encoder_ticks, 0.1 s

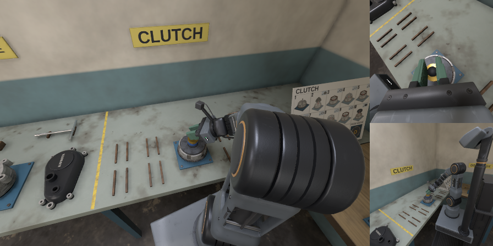R joints 37 -7 142 66 60 54, 377 -53 135, 57 56 -60, 71 -71 0, 21. Torso joints 381. Base. Head -23 46. Camera 14 135 610, 64 -28 -72, -39 -92 0
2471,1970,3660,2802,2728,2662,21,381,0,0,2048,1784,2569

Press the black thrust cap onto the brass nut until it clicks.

2470,1971,3660,2802,2726,2663,33,382,0,0,2048,1784,2569
